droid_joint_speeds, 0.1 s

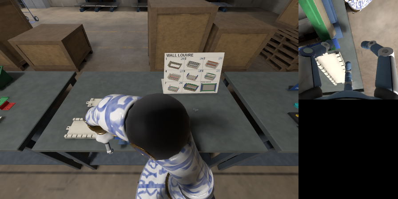R joints -77 19 -17 115 8 46 -80, 248 356 940, 0 1 -100, -71 70 0, 76, tips 0 -50 147, 38 22 146, -38 22 147. Torso joints 522. Base. Head 0 49. Camera 19 151 1544, 66 0 -75, 0 -100 0

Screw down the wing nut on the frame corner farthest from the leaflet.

[0.00, 0.00, 0.00, 0.00, 0.00, 0.00, 0.00, 0.58, 0.000, 0.010, -0.001, 0.000, 0.000, 0.000, 0.000, 0.000, 0.000, 0.000, 0.000, 0.000, 0.00, 0.00, 0.00]
